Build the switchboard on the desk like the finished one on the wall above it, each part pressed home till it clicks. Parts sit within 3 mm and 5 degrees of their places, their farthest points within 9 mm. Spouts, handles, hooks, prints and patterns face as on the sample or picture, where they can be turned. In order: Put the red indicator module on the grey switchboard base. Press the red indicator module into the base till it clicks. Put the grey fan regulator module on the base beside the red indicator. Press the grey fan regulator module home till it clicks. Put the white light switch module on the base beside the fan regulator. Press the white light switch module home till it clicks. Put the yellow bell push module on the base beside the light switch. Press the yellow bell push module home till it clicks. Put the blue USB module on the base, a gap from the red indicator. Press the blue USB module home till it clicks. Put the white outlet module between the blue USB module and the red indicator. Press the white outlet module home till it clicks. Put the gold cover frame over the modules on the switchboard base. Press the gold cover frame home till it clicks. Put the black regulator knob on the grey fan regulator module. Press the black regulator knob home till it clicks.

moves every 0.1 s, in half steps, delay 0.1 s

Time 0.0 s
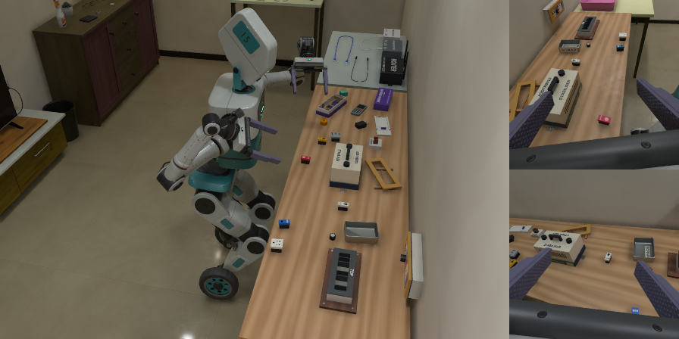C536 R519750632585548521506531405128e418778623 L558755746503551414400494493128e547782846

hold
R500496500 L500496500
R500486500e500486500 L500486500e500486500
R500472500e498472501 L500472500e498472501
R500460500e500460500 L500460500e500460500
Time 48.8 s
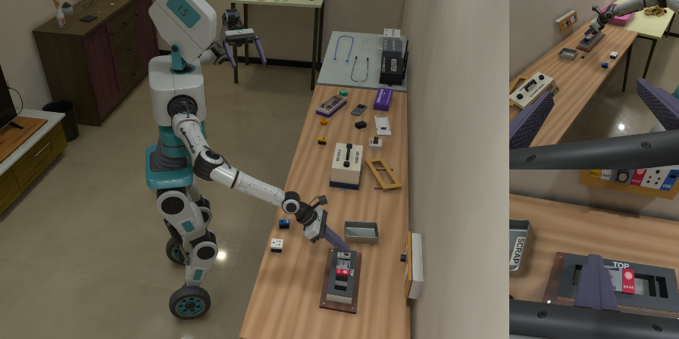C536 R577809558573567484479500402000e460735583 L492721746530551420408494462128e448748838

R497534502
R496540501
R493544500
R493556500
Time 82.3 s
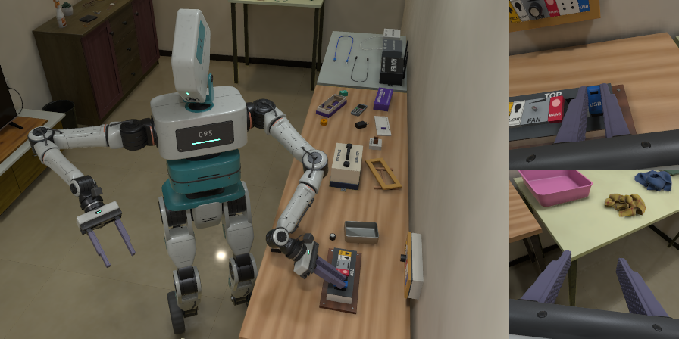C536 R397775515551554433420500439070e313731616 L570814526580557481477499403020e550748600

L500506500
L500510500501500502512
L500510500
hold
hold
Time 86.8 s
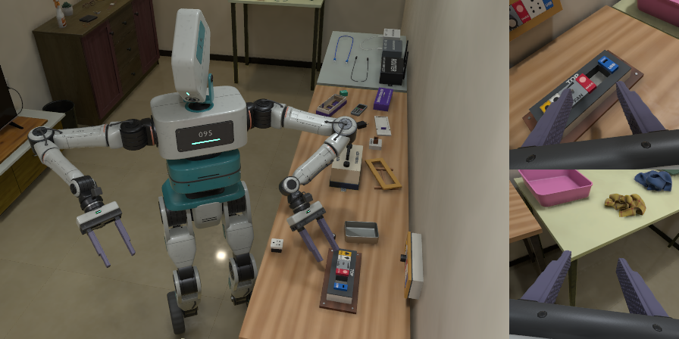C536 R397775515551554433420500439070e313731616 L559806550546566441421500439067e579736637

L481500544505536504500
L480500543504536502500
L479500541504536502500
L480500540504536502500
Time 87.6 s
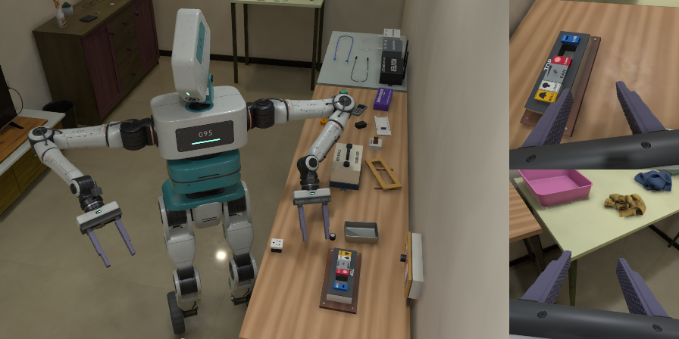C536 R397775515551554433420500439070e313731616 L550806568507571430400500491067e582734676

L478502527500538500500
L478502524500538500500
L477502520500538500500
L478504517500538500500
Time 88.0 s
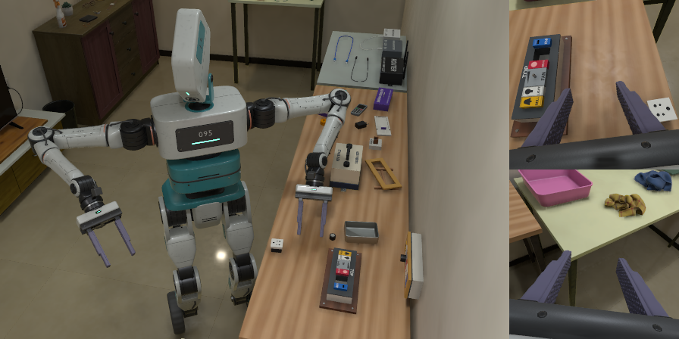C536 R397775515551554433420500439070e313731616 L545806574487572431402500519067e579734686

L476504515497538500500
L475504514496538501500
L477504512497538502500
L474504509497538502500
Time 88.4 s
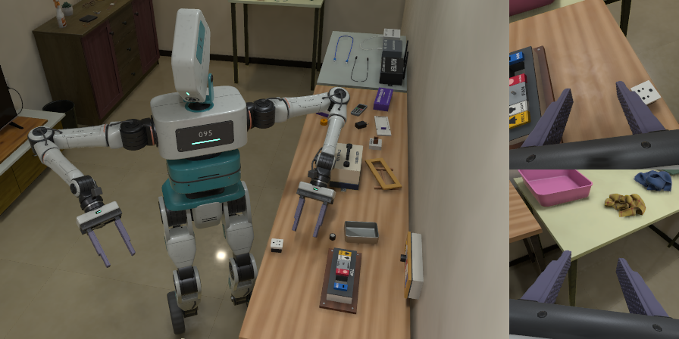C536 R397775515551554433420500439070e313731616 L540807577468570436411500545067e578734689

L473504508497538502500
L473502508497538502500
L475502506495538504500
L475504506495538504500
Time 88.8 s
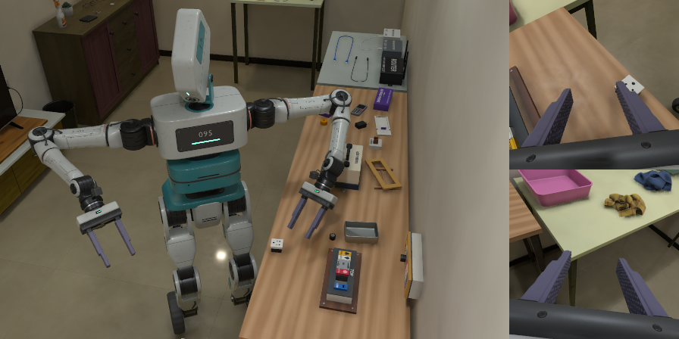C536 R397775515551554433420500439070e313731616 L534808579447567448430500571067e580734683

L478504507495538504500
L478502507498538504500
L478504507498538504500e510498447
L475506506498538504500e509494443
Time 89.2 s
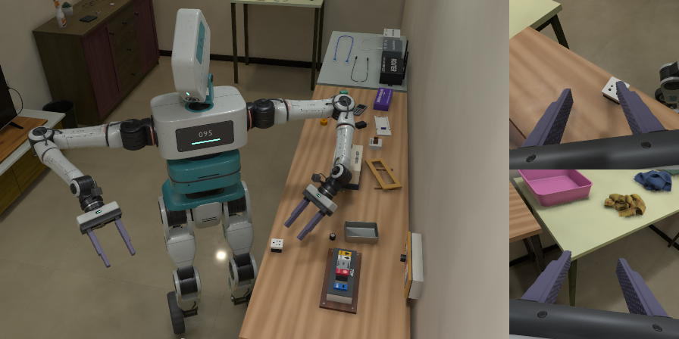C536 R397775515551554433420500440070e313731616 L529808580432564464453500588067e582734673

L476504505498538504500e507498442
L478504507498536504500e503504440
L479504506498536504500e500506440
L479504508499536506500e497506437
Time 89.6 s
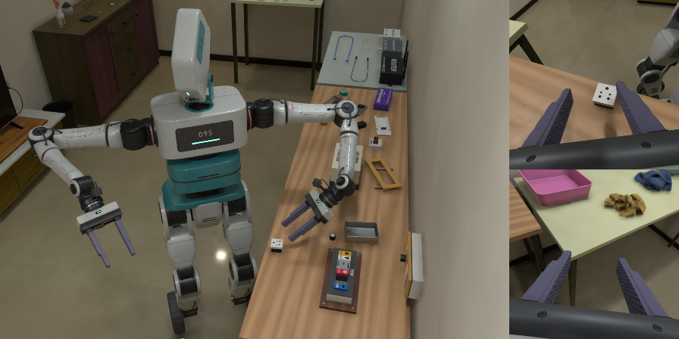C536 R397775515551554433420500439070e313731616 L525809581424562481476500597067e583734663

L478506507499536506500e495506436
L479510506499536506500
L480516507501534504500
L486524505501526502500
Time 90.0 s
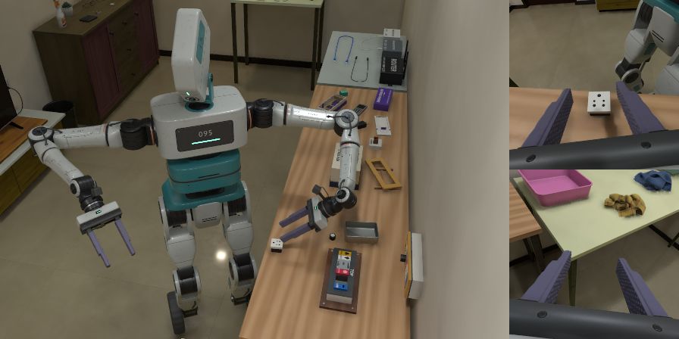C536 R397775515551554433420500440070e313731616 L520811583419558503503500600067e582736649

L491528502500516500500
L496520501
hold
hold
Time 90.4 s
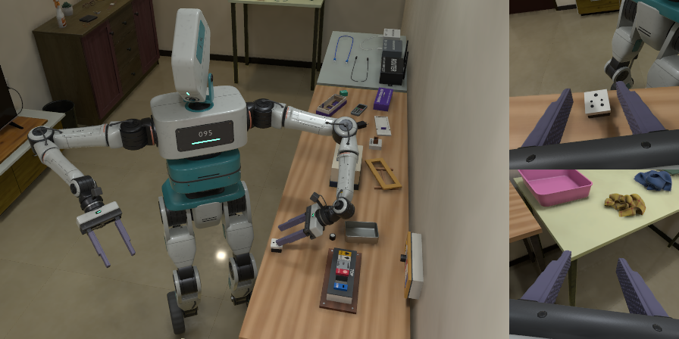C536 R397775515551554433420500439070e313731616 L518815583419558511514500599067e580739640

L500500500500500500500
L498502501500500500487
L494518502
L487534502
L484540502
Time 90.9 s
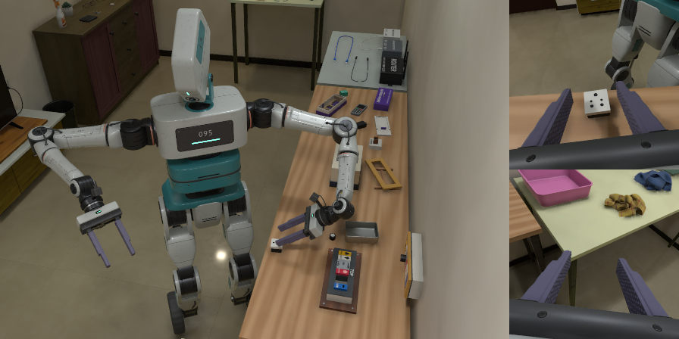C536 R397775515551554433420500439070e313731616 L518817584419558511514500599067e580740640

L484534502500498500500
L491520502
hold
hold
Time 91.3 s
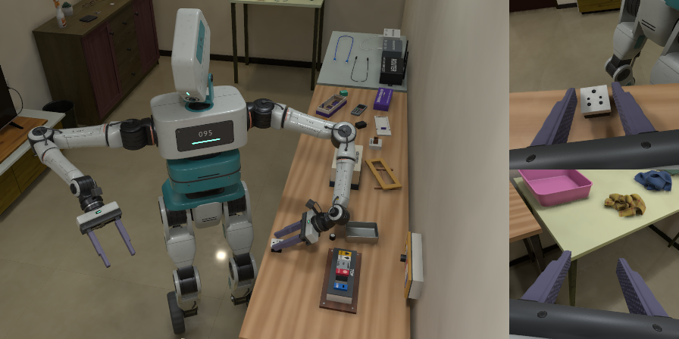C536 R397775515551554433420500439070e313731616 L515824584419557511513500599054e579743639

L500500500500500500460
L500500500500500500460
L500500500500500500460
L500500500500500500460
L500500500500500500490
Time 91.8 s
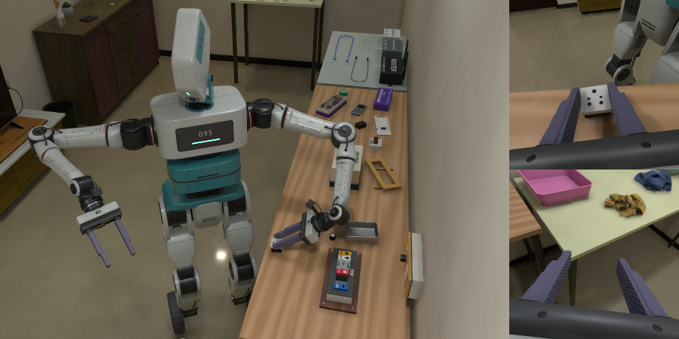C536 R397775515551554433420500439070e313731616 L515824584419557511513500599042e579743639

L500500500500500500490
L500500500500500500490
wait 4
L505476496500498500500
L511450494500492500500e511470524
L527436490499480498500
L540432483500468497500
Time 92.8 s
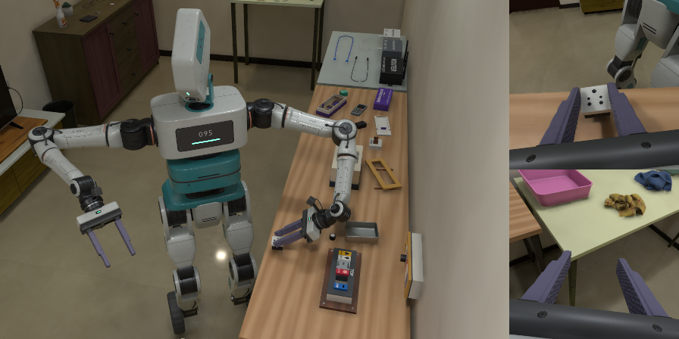C536 R397775515551554433420500439070e313731616 L517817583419558507508500600042e581738644

L547438479502464499500
L549446478500464500500
L549450478499464498500
L550450480500462497500
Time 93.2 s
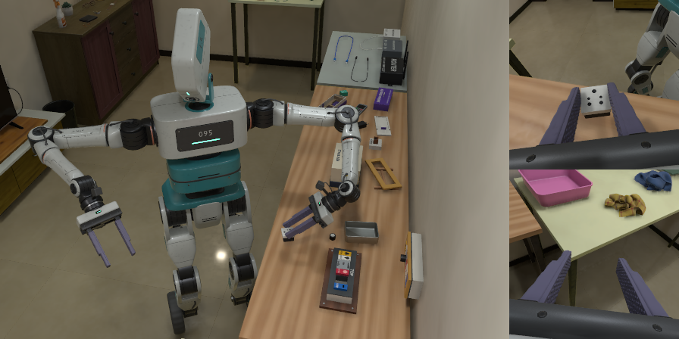C536 R397775515551554433420500439070e313731616 L526805579420559487484500599042e583734656

L550450480502462499500
L549452478502464499500
L546454478500464497500
L544456479500464497500
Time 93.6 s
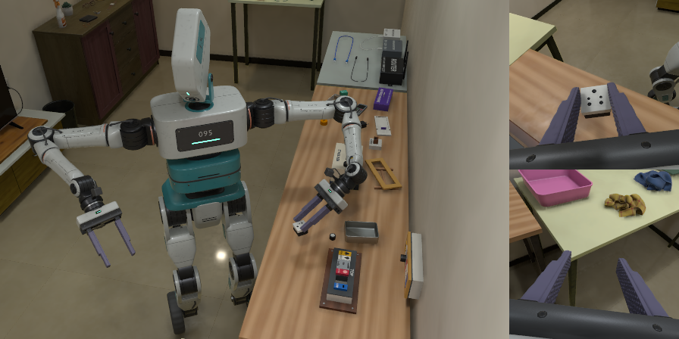C536 R397775515551554433420500439070e313731616 L537794575428561466457500590042e583732670

L543462480502464499500
L540468477500462500500
L538474477500462500500
L534478479500462500500
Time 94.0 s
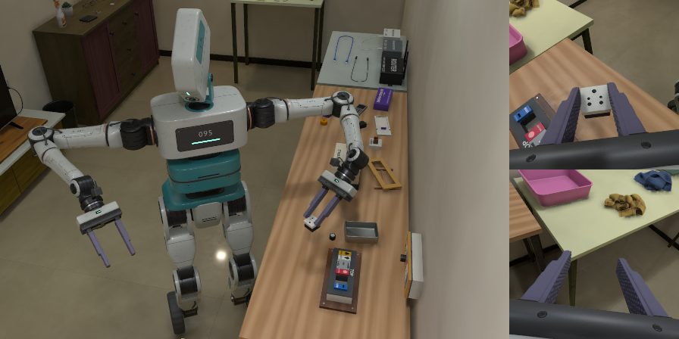C536 R397775515551554433420500439070e313731616 L546786570441562448434500575042e581733679

L532482479500464500500
L529488478500464500500
L526494478500462500500
L523496478500462500500
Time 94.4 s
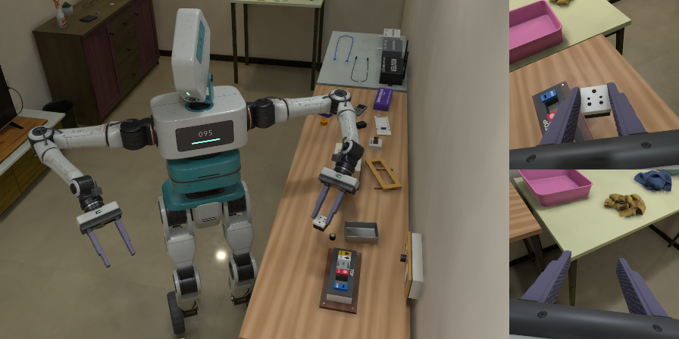C536 R397775515551554433420500439070e313731616 L553782565458562434416500554042e579733685

L522500479500462500500
L520504477500462500500
L518508477500462500500
L516510478500462500500
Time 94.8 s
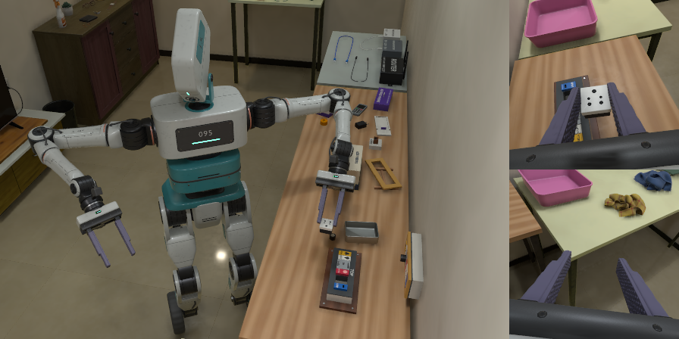C536 R397775515551554433420500439070e313731616 L558782560479562424404500527042e579733686

L514514479498462501500
L513518478498462501500
L513516478498462501500
L513516478500462500500
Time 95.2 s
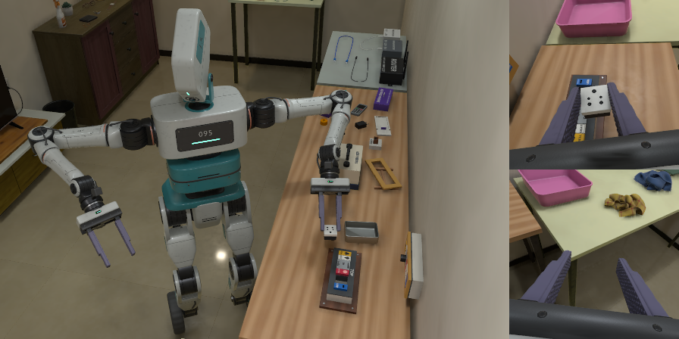C536 R397775515551554433420500440070e313731616 L561785555503561421400500496042e581733678

Re500502500 L513516478499462498500e511494434
L513516478497462500500e510494427
L513516478497462500500e505498421
L512518479497462500500e501500414
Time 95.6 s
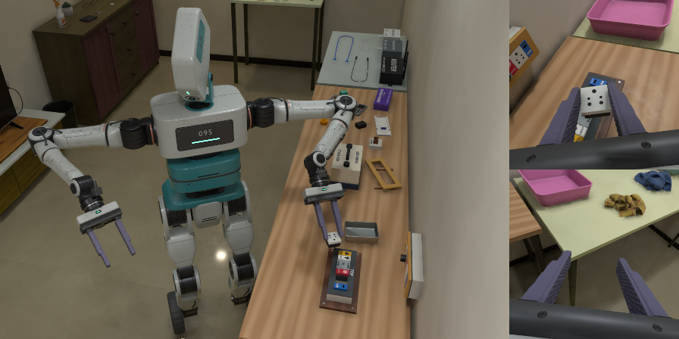C536 R397775515551554433420500440070e313732616 L563789551522561424404500472042e583732667

L512516479497462500500
L512516479499462498500
L510518480500462500500
L510518480500462500500
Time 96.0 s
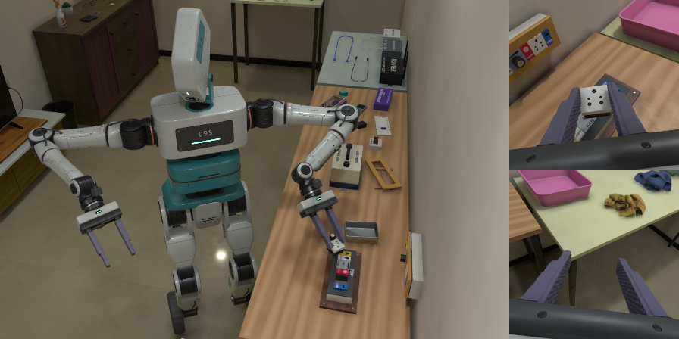C536 R397775515551554433420500440070e313732616 L566792546543559432416500446042e582733648

L510518480499462498500
L510518480499462498500
L510518480500462500500
L510518480500464500500
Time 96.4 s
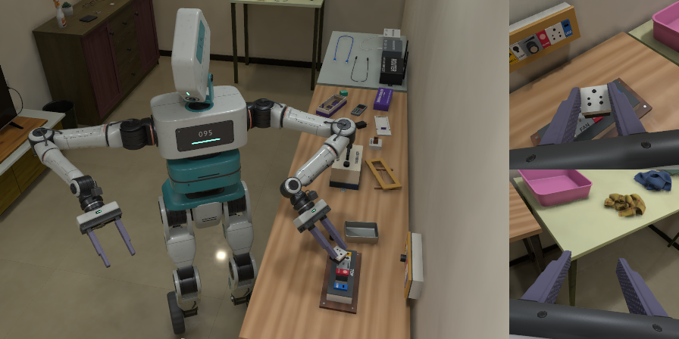C536 R397775515551554433420500440070e313732616 L568796541561559447435500424042e576736630

L510518480499464498500e455514431
L510520480499464498500e453514435
L510524480499464498500e451516439
Re499494498 L508528481499466498500e449512443
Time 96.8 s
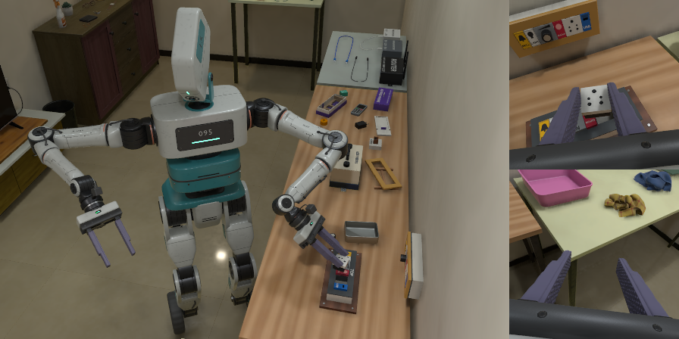C536 R397775515551554433420500440070e313733616 L571801536575558469462500407042e564740611

L505528486499476498500e457508457
L502530493500486500500e472512476
L502522499e487510490
hold
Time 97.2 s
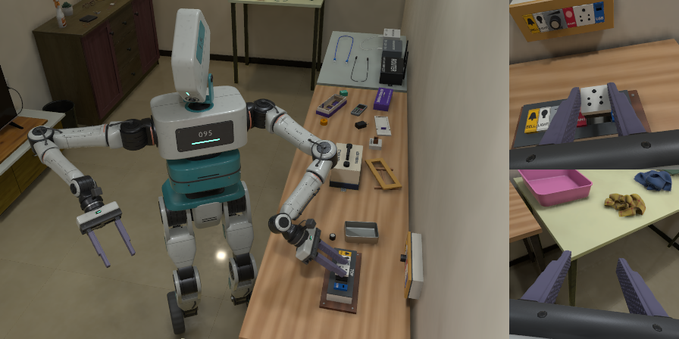C536 R397775515551554433420500439070e313730616 L572808534580557482478500402042e557742605

L500500500
hold
L499502498
L499512498
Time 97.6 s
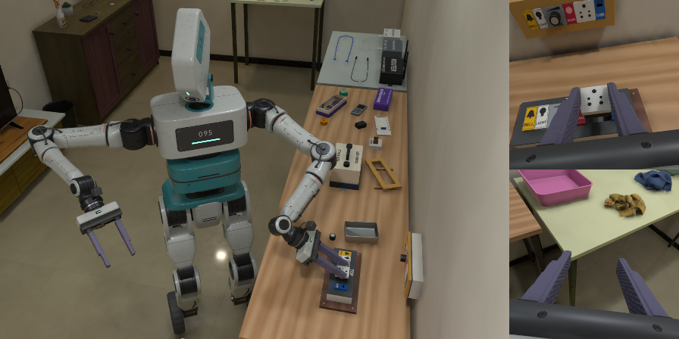C536 R397775515551554433420500439070e313731616 L572808534580557481477500403042e557742605

L499522498
L500526500
L500524500
L500514500
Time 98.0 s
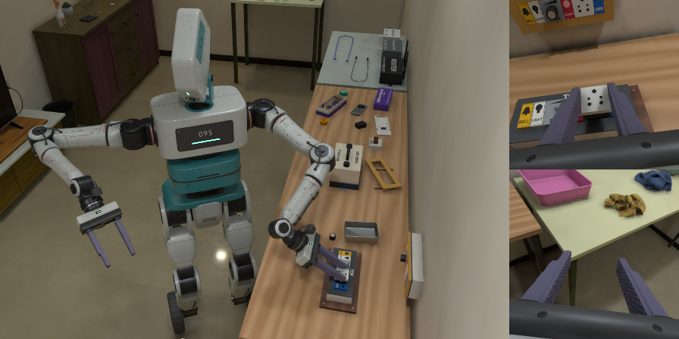C536 R397775515551554433420500439070e313731616 L572812534580557481477500403042e556744604

hold
hold
L500506500
L500512500500500500512
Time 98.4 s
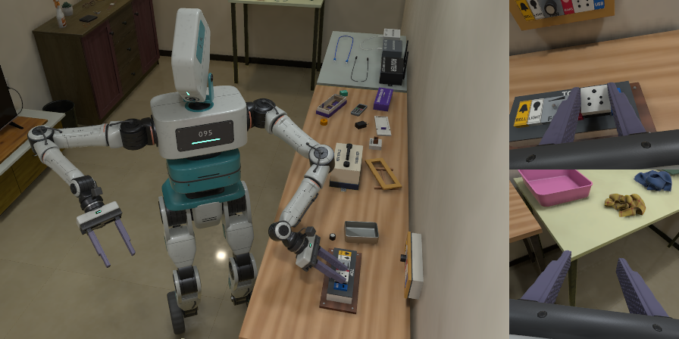C536 R397775515551554433420500439070e313731616 L572814534580557482477500403042e556745604

hold
hold
hold
hold
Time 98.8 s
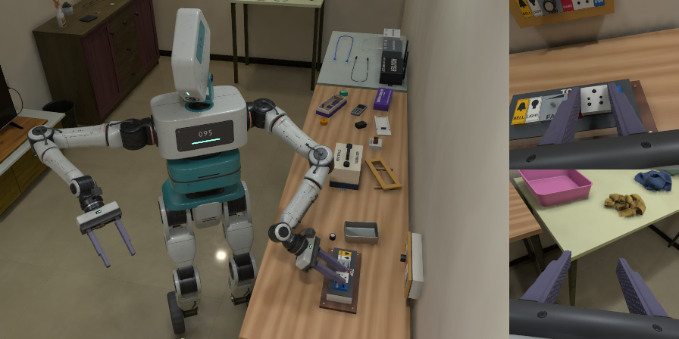C536 R397775515551554433420500439070e313731616 L572815534580557482478500403050e555746604

hold
hold
L500492500
L497486500500500500465
L497490500
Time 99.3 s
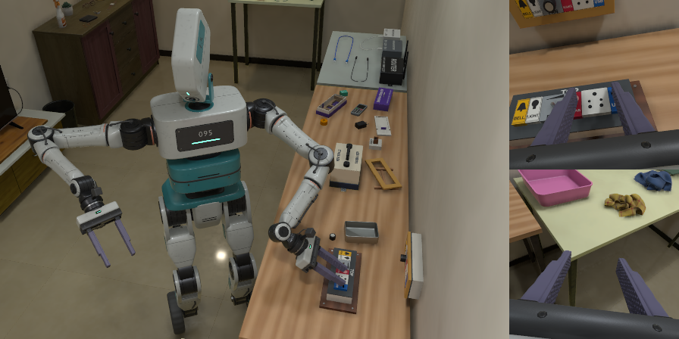C536 R397775515551554433420500439070e313731616 L572814534580557481477500403054e556746604

hold
hold
hold
hold
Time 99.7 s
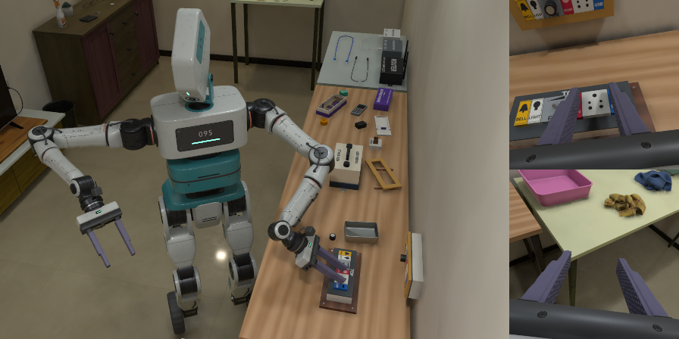C536 R397775515551554433420500439070e313731616 L571813534580557482477500403034e556745604

hold
L498512501
L498528501
L496548505
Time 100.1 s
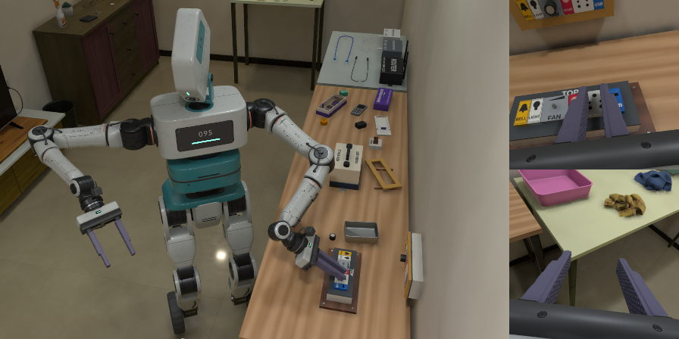C536 R397775515551554433420500439070e313731616 L571814534580557482477500403019e555746604

L490562510
L490568513504500505500
hold
hold
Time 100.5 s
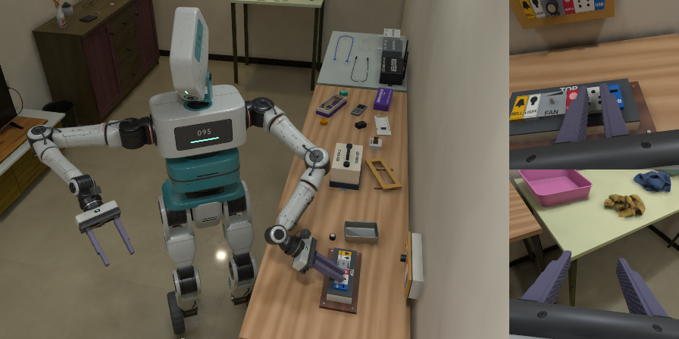C536 R396775516551554433420500440070e313730616 L570816534583552481478498402018e553749603

L506510495501500502500
hold
hold
hold
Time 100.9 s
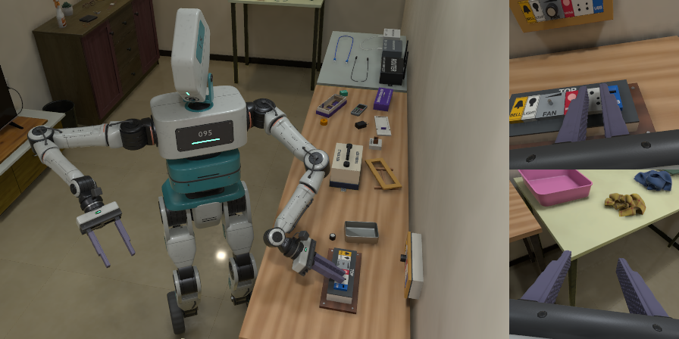C536 R397775515551554433420500439070e313731616 L571815533585550481479499402019e552749602

R500500500
L500510500
L498506501
hold
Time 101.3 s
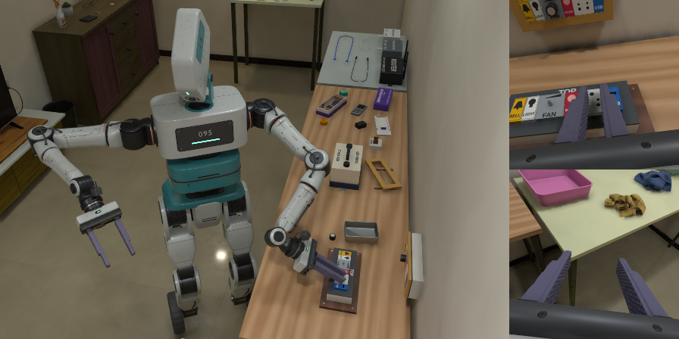C536 R397775515551554433420500439070e313731616 L571815533584551481479498402019e552749602

L501504502
L501502502
L501500502e502490499
L500504500e498490497
